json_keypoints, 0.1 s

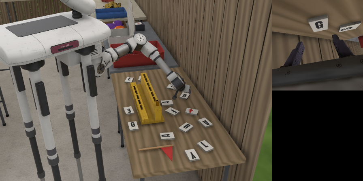R 829 -179 83, 68 31 -66, -42 91 0, 70. Base. Camera -525 -1329 1120, 54 67 -51, 77 -63 -2
{"arm": {"points": [747.4, -216.0, 162.6, 848.1, -219.4, 83.3, 810.3, -137.7, 83.0]}, "base": [0.0, 0.0, 0.000]}

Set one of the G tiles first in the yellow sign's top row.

{"arm": {"points": [755.4, -209.4, 145.6, 856.1, -212.8, 66.4, 818.3, -131.2, 65.9]}, "base": [0.0, 0.1, 0.000]}
